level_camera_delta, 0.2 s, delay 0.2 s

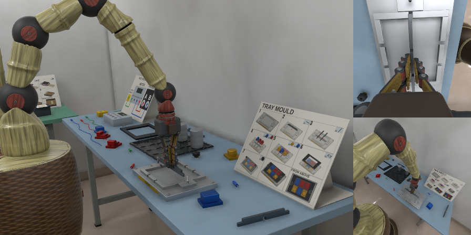R -59 506 1395, 0 100 0, -89 0 -46, 7. Base. Camera 1376, -2 23 97, 100 7 0

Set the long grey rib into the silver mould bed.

R501500498500500500493 B500500500
